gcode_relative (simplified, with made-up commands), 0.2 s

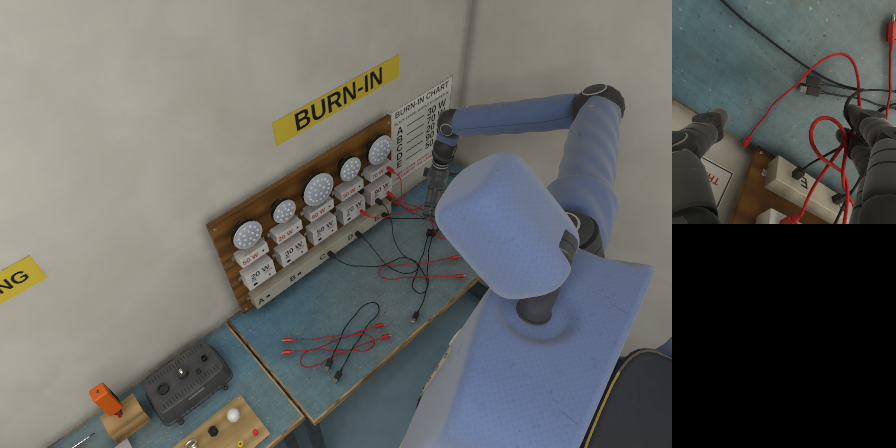R 609 -774 132, 12 1 -99, -44 90 -4, 132, tips 0 -77 177, 15 78 178, -15 76 178. Base. Camera 8 395 1424, 47 -50 -73, -78 -61 -8

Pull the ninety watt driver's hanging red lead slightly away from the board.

G91 G1 X0.0 Y0.0 Z0.0 A0.0 B0.0 C0.0 S152.3
M100 (index) 0.0 5.8 -1.4
M100 (middle) 0.0 8.0 -2.5
